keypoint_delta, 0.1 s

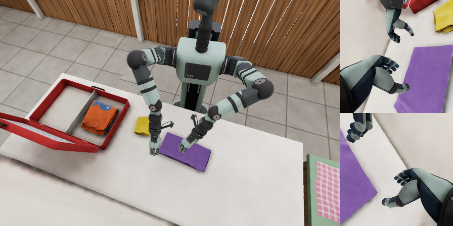R -73 974 316, 1 100 0, -14 0 -99, 58, tips 13 4 104, 18 74 105, 3 75 105, -10 75 102. L 87 947 321, 1 100 0, 80 -1 59, 50, tips 12 -8 104, 17 -71 106, 4 -70 105, -11 -71 102. Base. Camera 1082, 0 87 48, 100 0 0

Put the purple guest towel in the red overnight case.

R507502496499499498504502514t500504500i500497500m500499500r500497500 L514504482492499508510501500t500500500i500500500m500500500 B500500500
